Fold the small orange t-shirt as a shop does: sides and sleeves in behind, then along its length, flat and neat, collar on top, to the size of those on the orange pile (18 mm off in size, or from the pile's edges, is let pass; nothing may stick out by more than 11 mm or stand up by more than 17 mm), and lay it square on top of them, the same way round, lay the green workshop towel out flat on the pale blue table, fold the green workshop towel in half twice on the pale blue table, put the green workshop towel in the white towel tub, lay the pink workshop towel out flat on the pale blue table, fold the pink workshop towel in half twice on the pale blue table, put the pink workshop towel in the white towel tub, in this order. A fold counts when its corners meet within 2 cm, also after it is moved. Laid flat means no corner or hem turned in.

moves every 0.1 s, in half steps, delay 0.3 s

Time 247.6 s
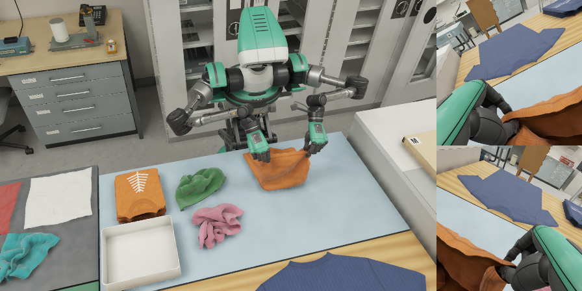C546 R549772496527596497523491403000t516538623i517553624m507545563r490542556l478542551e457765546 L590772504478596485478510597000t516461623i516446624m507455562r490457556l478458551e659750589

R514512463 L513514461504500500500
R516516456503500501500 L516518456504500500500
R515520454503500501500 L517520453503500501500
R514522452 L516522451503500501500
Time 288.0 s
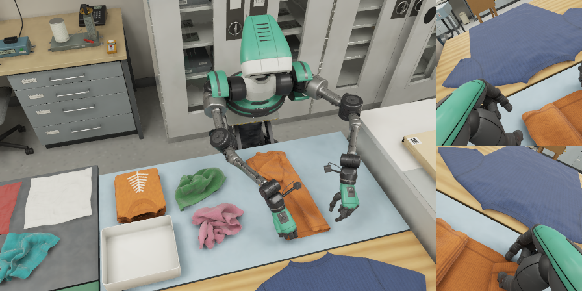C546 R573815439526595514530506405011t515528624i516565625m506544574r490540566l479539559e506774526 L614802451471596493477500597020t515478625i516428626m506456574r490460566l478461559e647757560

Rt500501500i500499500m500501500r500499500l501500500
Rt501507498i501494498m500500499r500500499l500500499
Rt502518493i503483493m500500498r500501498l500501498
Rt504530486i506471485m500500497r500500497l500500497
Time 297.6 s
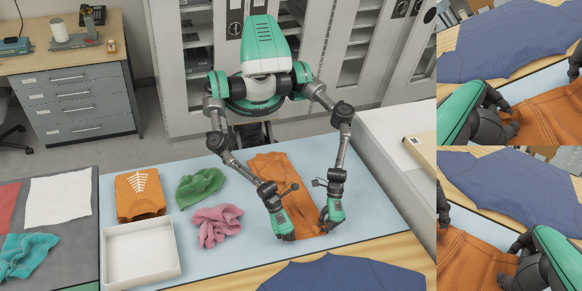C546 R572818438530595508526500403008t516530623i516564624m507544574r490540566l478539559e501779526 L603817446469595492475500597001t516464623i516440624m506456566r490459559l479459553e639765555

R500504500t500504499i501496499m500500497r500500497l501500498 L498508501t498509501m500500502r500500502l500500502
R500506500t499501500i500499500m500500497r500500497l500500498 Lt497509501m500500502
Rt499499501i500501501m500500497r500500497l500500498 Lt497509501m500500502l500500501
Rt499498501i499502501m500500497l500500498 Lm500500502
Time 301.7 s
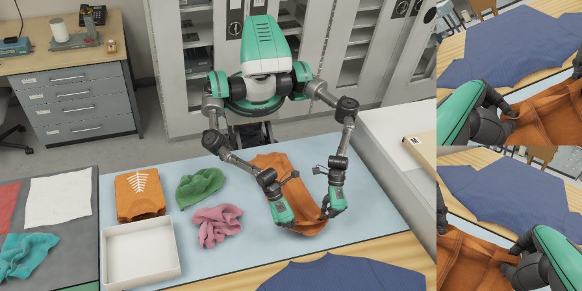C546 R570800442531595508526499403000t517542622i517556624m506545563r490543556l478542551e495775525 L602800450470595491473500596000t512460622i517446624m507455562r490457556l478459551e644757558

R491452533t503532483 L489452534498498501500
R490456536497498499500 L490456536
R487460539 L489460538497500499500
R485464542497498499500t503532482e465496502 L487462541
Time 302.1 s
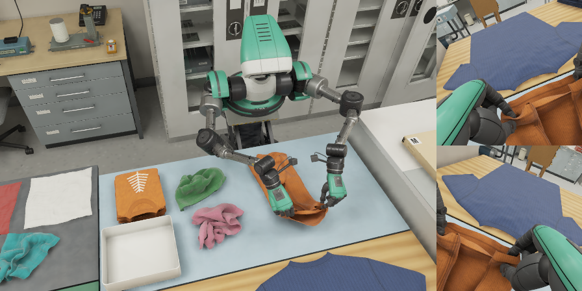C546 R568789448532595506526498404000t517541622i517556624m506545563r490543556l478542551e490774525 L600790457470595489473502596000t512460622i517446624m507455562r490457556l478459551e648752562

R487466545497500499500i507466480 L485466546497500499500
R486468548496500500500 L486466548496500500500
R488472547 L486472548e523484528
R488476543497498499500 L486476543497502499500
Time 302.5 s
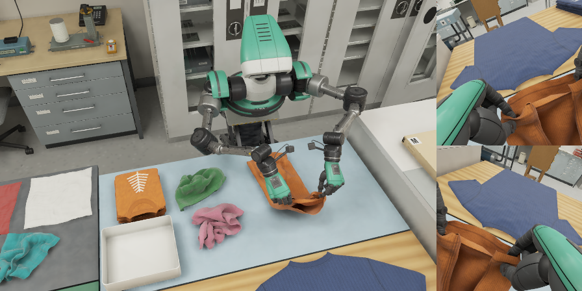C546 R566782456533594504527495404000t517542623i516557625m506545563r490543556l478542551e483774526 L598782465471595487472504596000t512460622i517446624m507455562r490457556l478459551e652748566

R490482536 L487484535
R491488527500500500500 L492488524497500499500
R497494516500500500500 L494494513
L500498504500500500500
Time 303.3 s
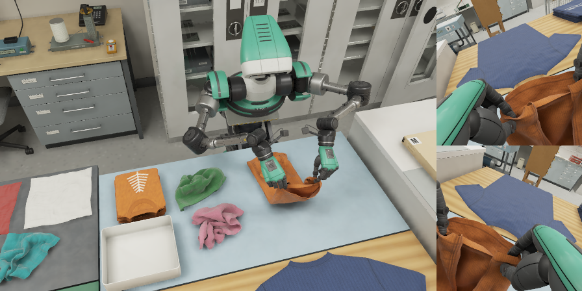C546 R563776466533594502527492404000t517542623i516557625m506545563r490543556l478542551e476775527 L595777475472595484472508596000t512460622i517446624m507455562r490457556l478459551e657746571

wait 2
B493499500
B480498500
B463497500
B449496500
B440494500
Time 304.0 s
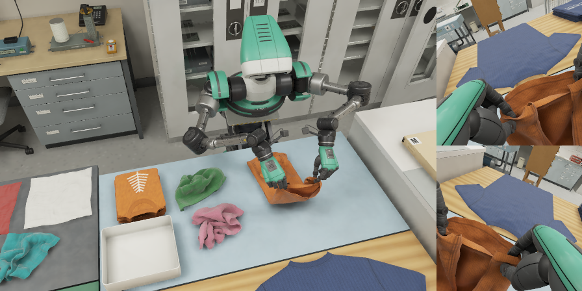C546 R563777467533594502527493404000t517542623i516557625m506545563r490543556l478542551e475775530 L594777475472595485472507596000t512460622i517446624m507455562r490457556l478459551e656746574

B437494500
B440494500
B448495500
B459496500
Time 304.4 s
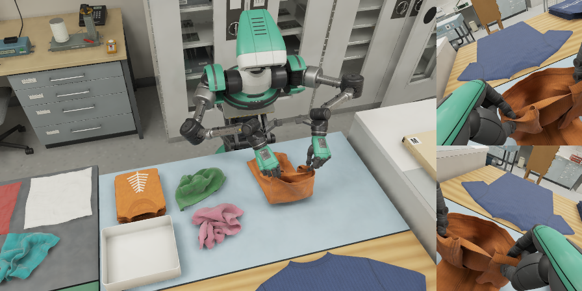C546 R557776488533594502527492404000t517542623i516557625m506545563r490543556l478542551e469775551 L588776496472595484473508596000t512460622i517446624m507455562r490457556l478459551e650746596

B474498500
hold
hold
hold
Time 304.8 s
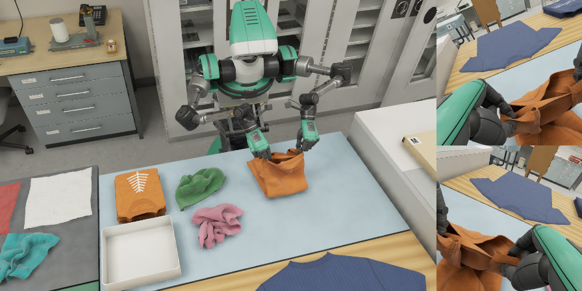C546 R551776507533594501527492404000t517542623i516557625m506545563r490543556l478542551e464775568 L582776516472595484472508596000t512460622i517446624m507455562r490457556l478459551e645746613

hold
hold
hold
hold
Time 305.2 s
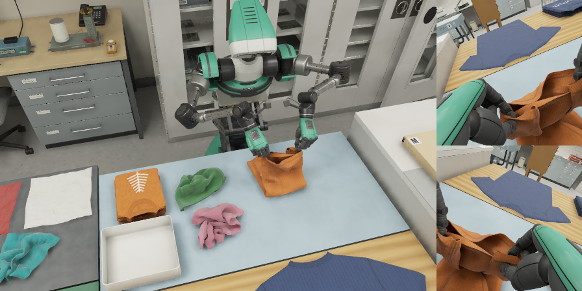C546 R551777506533594502527493404000t517542623i516557625m506545563r490543556l478542551e464775568 L583777515472595485472507596000t512460622i517446624m507455562r490457556l478459551e645746612

hold
hold
hold
hold
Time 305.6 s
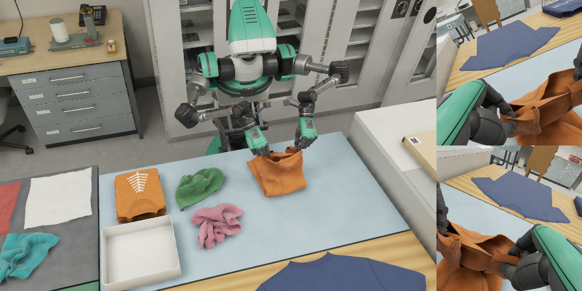C546 R551776507533594502527492404000t517542623i516557625m506545563r490543556l478542551e464775569 L582777516472595484472508596000t512460622i517446624m507455562r490457556l478459551e645746613

hold
R498504505497500499500 L498504507497500499500
R496510512493500498500 L497510514493500498500
R493516522489500498500 L494516524489500498500
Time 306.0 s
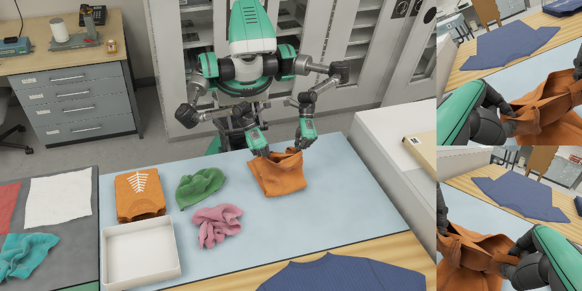C546 R551776507533594502527492404000t517542623i516557625m506545563r490543556l478542551e464775569 L582777516472595484472507596000t512460622i517446624m507455562r490457556l478459551e645746613

R491520529486500497500 L493520528486500497500
R488528530483500495500 L493528532483500495500
R486532533481498494500 L492532535481500494500
R488534532481498494500 L490534536479500495500
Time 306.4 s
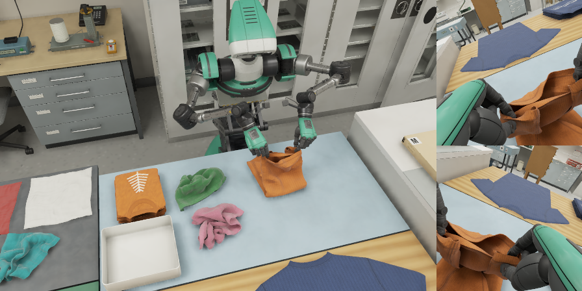C546 R550779510534594497527487405000t517542623i516557625m506545563r490543556l478542551e459779571 L582779519473594479473513595000t512460622i517446624m507455562r490457556l478459551e648747616

R488534532481500494500 L491534533479500495500
R490536529481500494500 L492536531481500494500
R489538528481500494500 L493538528481500494500
R490540525481500494500 L493540528481500494500e509520512
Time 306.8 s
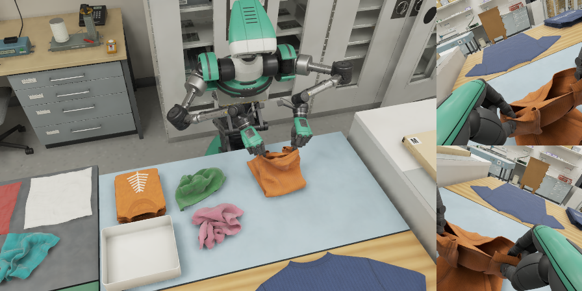C546 R547785516538591485527473407000t517542622i516557625m506545563r490543556l478542551e450785577 L580785525476591467473527592000t512460622i517446624m507455562r490457556l478459551e652752620

R492540524481500494500 L493542526481500494500i507534479
R492542524481500494500 L494540525481500494500
R491542522481500494500 L494542524483500494500
R492540520483500495500 L497540520483500494500
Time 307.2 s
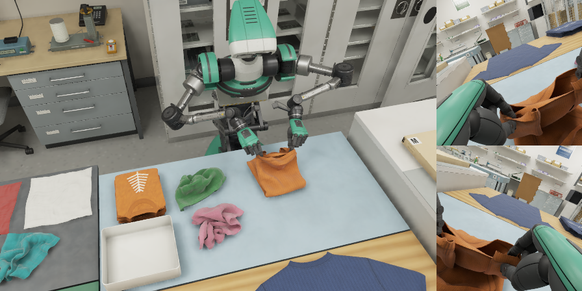C546 R546792521542587473526460412000t517542622i516557625m506545563r490543556l478542551e443791584 L579793531479587454474540588000t512460622i517446624m507455562r490457556l478459551e654756623

R495536517485500495500e479516531 L495538517485500495500t508466482
R496530512488500496500 L498530511488500496500
R496522508490500497500 L497522510490500497500
R498512505
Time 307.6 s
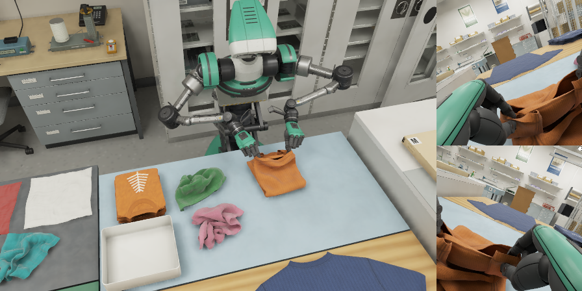C546 R544800525545581462524449418000t517542622i516557625m506545563r490543556l478542551e438796591 L578800535483581444476552582000t512460622i517447625m507455562r490457556l478459551e655763624

L499504503
hold
R500500500
hold
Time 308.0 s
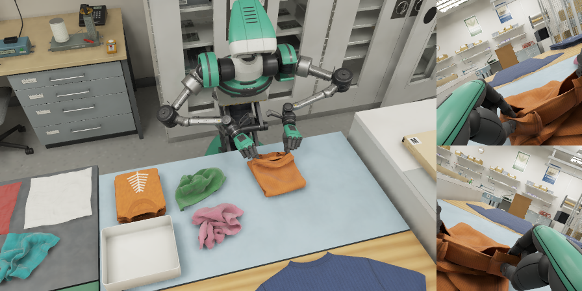C546 R544804526546578458523444421000t517542622i516557625m506545563r490543556l478542551e436797594 L578804536484578440477556579000t512460623i517446625m507455562r490457556l478459551e655765624

hold
R499500503498500501500 L499500503497500499500
R496502508496500500500 L498502507496500500500
R496506512493500498500 L499506513495500498500
R495510515493500498500 L498508518493500498500
R494510517490500497500 L497512520490500497500
R492512520490500497500 L495512521490500497500
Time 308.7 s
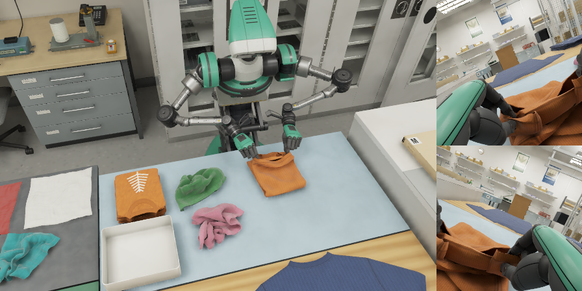C546 R543804527546577457523442422000t517542622i516557625m506545563r490543556l478542551e435798595 L577804537484577438477558578000t512460623i517446625m507455562r490457556l478459551e655766624

R492514520490500497500 L495514521490500497500e497510499
R492514520490500497500 L494514519490500497500
R494516519493500498500 L494514519493500498500
R494516517 L496514518
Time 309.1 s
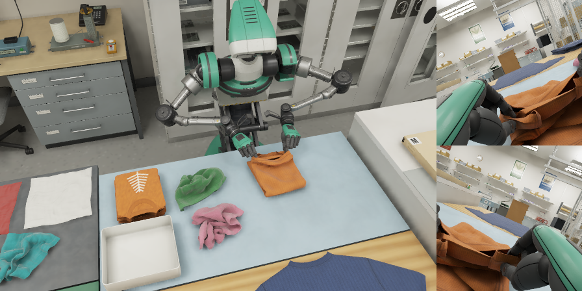C546 R542807530548574452522437425000t517543622i516557625m506545563r490543556l478542551e433800600 L577806540486574434478563575000t512459623i517446625m507455562r490457556l478459551e655768625

R495514515 L497514516
R494514513 L499514513
R495512510 L497512510
R496508508 L498510507
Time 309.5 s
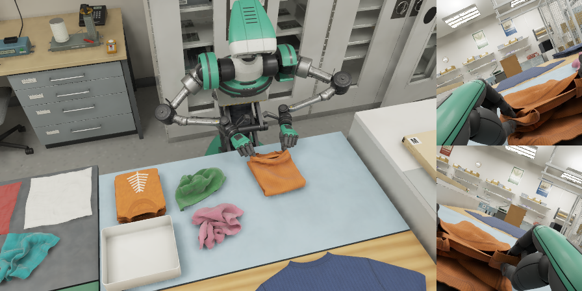C546 R541810534548571449521434428000t517543622i516557625m506545563r490543556l478542551e431802604 L576809544486571431478566572000t512459623i517446625m507455562r490457556l478459551e655771625

R500504504 L498506505
hold
hold
hold
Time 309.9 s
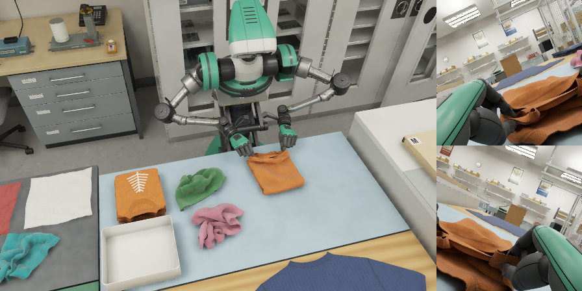C546 R540812536548571449521434428000t517543622i516557625m506545563r490543556l478542551e431802605 L576812546486571431478566572000t512459623i517446625m507455562r490457556l478459551e655772626

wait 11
R500502500 L500500500
R500504500 L500504500
R500508500 L500508500
R500508500502500499500 L500510500502500499500
R500510500 L500510500
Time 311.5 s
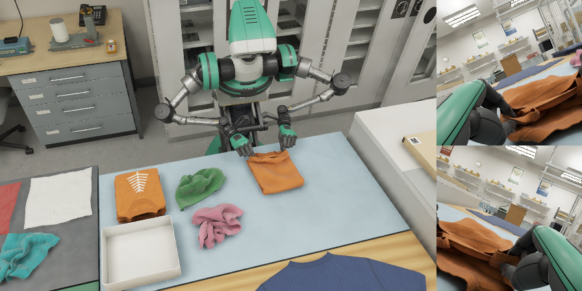C546 R540812536548571449521434428000t517543622i516557625m506545563r490543556l478542551e431802605 L576812546486571431478566572000t512459623i517446625m507455562r490457556l478459551e655772626

R498510501 L500510500
R498508501 L500508500
R500506500503500501500 L500506500
hold
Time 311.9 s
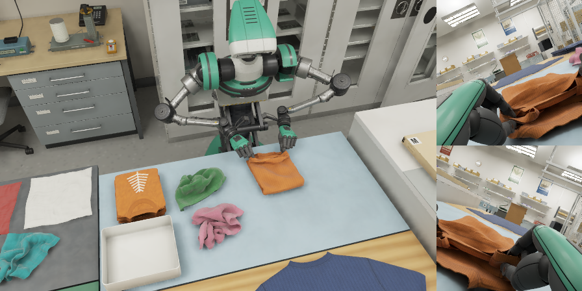C546 R540814535549572450521435427000t517543622i516557625m506545563r490543556l478542551e431803606 L576814546487572432478565573000t512459623i517446625m507455562r490457556l478459551e654773625

L500502500502500499500
hold
hold
hold
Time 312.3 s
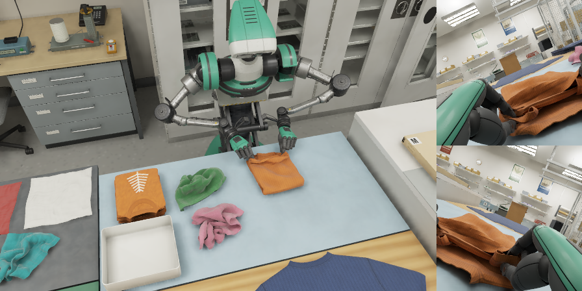C546 R540815535548572451522436427000t517543622i516557625m506545563r490543556l478542551e431803606 L576815546487572432478565573000t512459623i517446625m507455562r490457556l478459551e654773625

B497500500
B486499500
B470497500
B456496501
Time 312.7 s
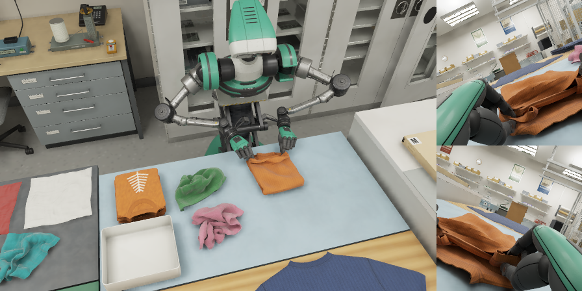C546 R540815536548572451522436426000t517543622i516557625m506545563r490543556l478542551e431803606 L576815546487572432479565573000t512459623i517446625m507455562r490457556l478459551e654773625

B451495501
B457496501
B471497500
hold
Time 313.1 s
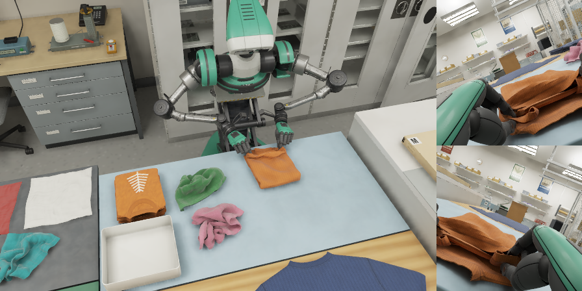C546 R536815550548572451522436427000t517542622i516557625m506545563r490543556l478542551e427803620 L571815561487572432479565573000t512459623i517446625m507455562r490457556l478459551e650773640

hold
hold
hold
hold
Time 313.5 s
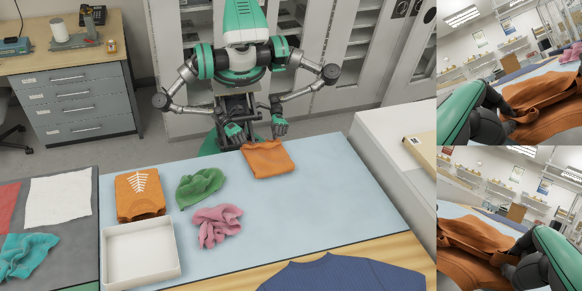C546 R534815557548572451522436427000t517542622i516557625m506545563r490543556l478542551e425803627 L569815568487572432478565573000t512459623i517446625m507455562r490457556l478459551e648773647

hold
hold
hold
hold
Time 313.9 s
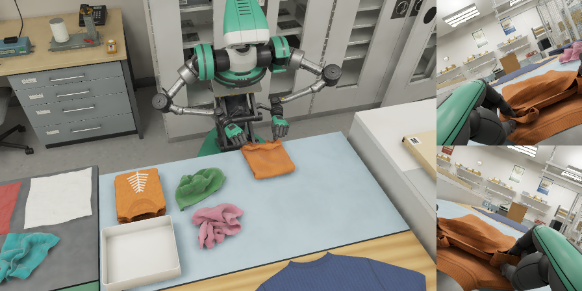C546 R534815557548572451522436427000t517542622i516557625m506545563r490543556l478542551e425803627 L569815568487572432478565573000t512459623i517446625m507455562r490457556l478459551e648773647

hold
Rt503529485i507468483 Lt508468483i507533480m500500501
R501496502t502526487i506471485 L501496502t506479491i504522489m500500503r500501502l500500501
R499494503t501518492i504478490m500500502r500499502l500499501 L499494503503500501500t504497499i500504498m500503506r500501504l500501503
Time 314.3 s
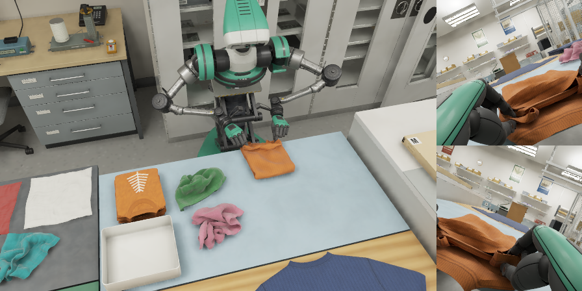C546 R534815557548572451522436427000t517542622i516557625m506545563r490543556l478542551e425803627 L569815567487572432478565573000t512459623i517446625m507455562r490457556l478459551e648773647

R499492503503500501500t499504498i501492497m500500504r500498506l501499503 L499492503t503505502i499495501m499501509r500502505l501502507
R497492503t498489501i499505500m500498508r500497506l501498507 L499492503t504512502i498489501r500501504l500501504
R500492504t498491502i499503501m500499509r500499507l500499504 L500494504503500501500t504508502i499493501m500499505
R500494504t498486502i499510501 L500494504t501508500i499493500r500500502l500500502
R501496502t499492501i499507500m500500502r500501503l500500502 Lr500500502
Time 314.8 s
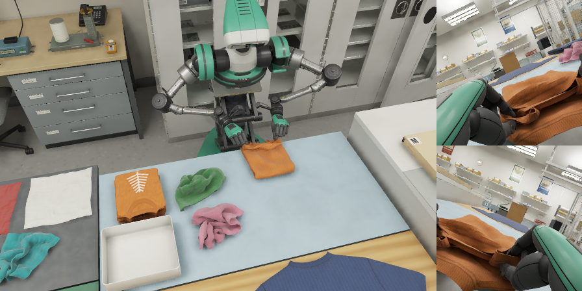C546 R534814557548573452522437426000t517541623i516557625m506544566r490541560l478541553e424802626 L569814568487573433478564574000t513462624i516443625m506457571r490459561l479460556e648773647

Rt500496500i500504500m500500501r500500502 Lr500500502
R500498500i500501500r500500501 Lt500501500r500500502
Rl500500501 Ll501501501
hold
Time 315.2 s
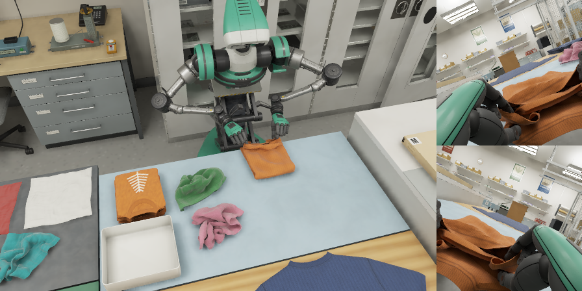C546 R534813558548573452522437426012t515528625i515565625m507543573r490540565l478540557e424802626 L569813568486574434478563574011t515472624i515435625m507456574r490459564l478460559e649772647

Lr500500501
hold
Rl501499501
hold
B498500500
B497500500
B495499500
B494499500
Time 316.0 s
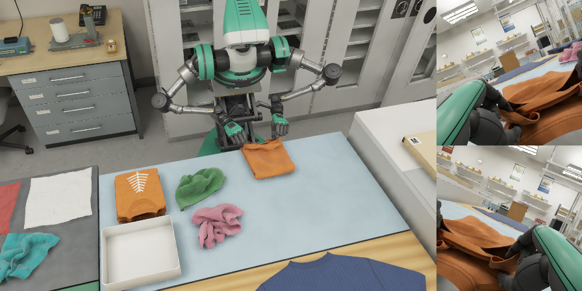C546 R534813558548573452522437426012t515528624i515566625m507543574r490540566l479539560e424802627 L569813568486574434478563575012t515472624i515435625m507456574r490459566l479461560e648772648

B492499500
B491500500
B490499500
B490499500
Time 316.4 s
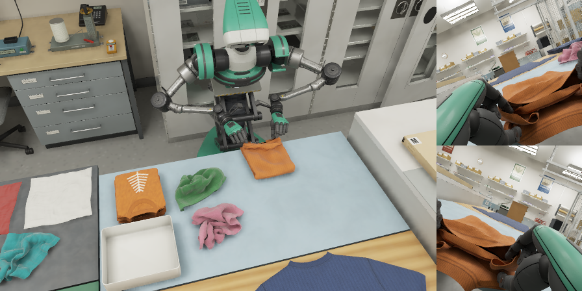C546 R533813560548573452522437426012t515528624i515566625m507543574r490540566l479539560e423802629 L568813571486574434478563575012t515472624i515435625m507456574r490459566l479461560e648772650

B489499500
B489499500
B489499500
B489499501
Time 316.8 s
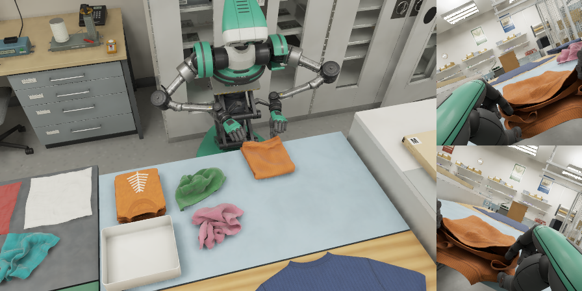C546 R532813564548573452522437426012t515528624i515566625m507543574r490540566l479539560e422802633 L567813575486574434478563574012t515472624i515435625m507456574r490459566l479461560e647772654

B489499501
B490499500
B491499500
B492499500
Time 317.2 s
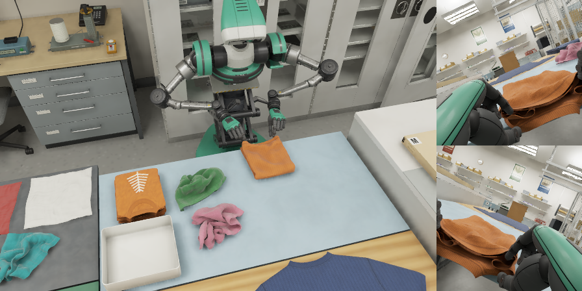C546 R531813568548573452522437426012t515528624i515566625m507543574r490540566l479539560e421802637 L566813579486574434478563574012t515472624i515435625m507456574r490459566l479461560e645772658

B493499500
B495499500
B496500500
hold
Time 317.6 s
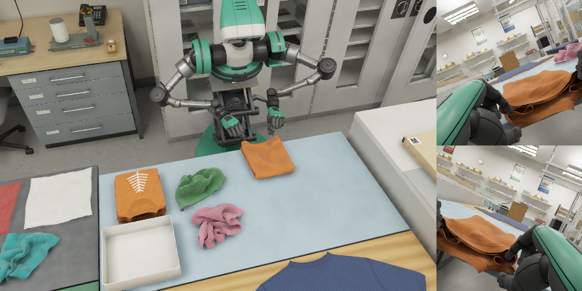C546 R530813572548573452522437426012t515528624i515566625m507543574r490540566l479539560e420802640 L565813582486574434478563574012t515472624i515435625m507456574r490459566l479461560e644772661

hold
hold
hold
hold
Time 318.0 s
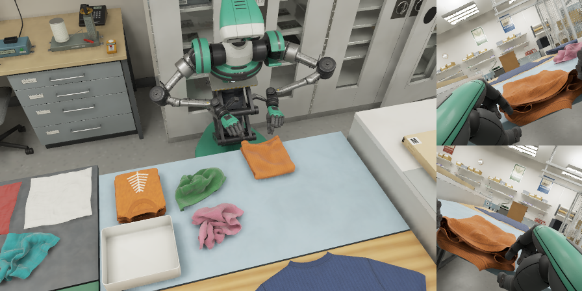C546 R530813573548573452522437426012t515528624i515566625m507543574r490540566l479539560e420802641 L565813583486574434478563574012t515472624i515435625m507456574r490459566l479461560e644772662

hold
Re498492494
Re494476483
Re490460474
Re489452470
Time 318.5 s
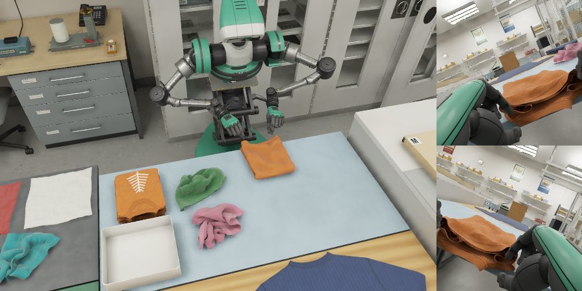C546 R530813573548573452522437426012t515528624i515566625m507543574r490540566l479539560e420801641 L565813583486574434478563574012t515472624i515435625m507456574r490459566l479461560e644772662

Re491452471
Re494454472
Re497456474
Re497456475
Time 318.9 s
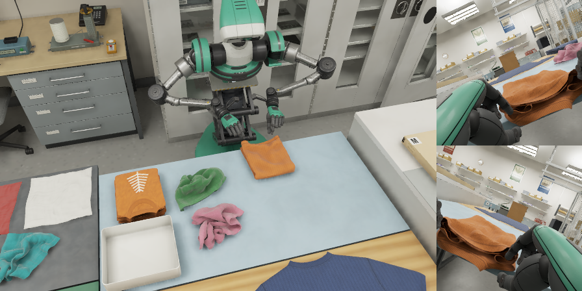C546 R530813573548573452522437426012t515528624i515566625m507543574r490540566l479539560e418793635 L565813583486574434478563574012t515472624i515435625m507456574r490459566l479461560e644772662

Re500458477
Re502458478
Re503460480
Re505458479
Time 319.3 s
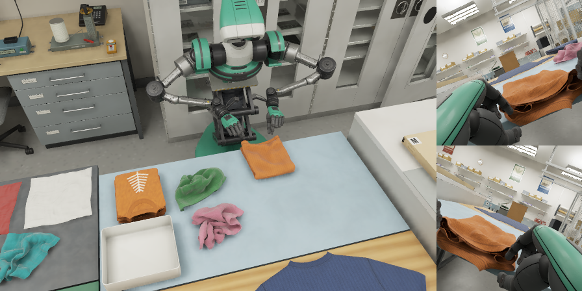C546 R529813573548573452522437426012t515528624i515566625m507543574r490540566l479539560e417784630 L565813583486574434478563574012t515472624i515435625m507456574r490459566l479461560e644772662

Re506460481
hold
hold
hold
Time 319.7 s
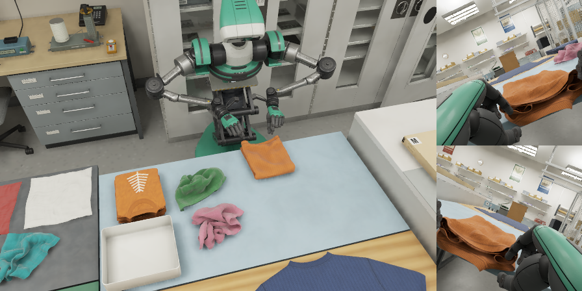C546 R529813573548573452522437426012t515528624i515566625m507543574r490540566l479539560e418776626 L565813583486574434478563574012t515472624i515435625m507456574r490459566l479461560e644772662

hold
R502498499497500499500t500499500i500501500 L500500500498500501500i500499500
R503498501t500498500i500503500 L499500498496502500500t499502500i500497500
R503500501495500498500t500497500 L501500497493502498500t500503500
R504500500492500496500 L501500497493502498500
